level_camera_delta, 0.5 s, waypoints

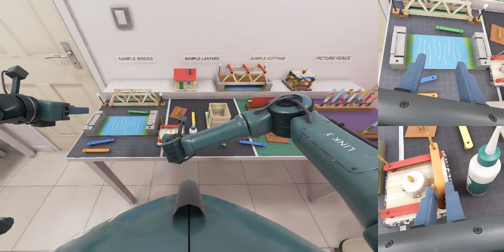R -39 466 386, 1 64 77, 100 -1 0, 13. L -370 290 356, 14 63 76, 98 0 -19, 44. Base. Head 0 46. Camera 512, 0 72 69, 100 0 0

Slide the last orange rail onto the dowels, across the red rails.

R500494498500500500515 L499503500500504500500
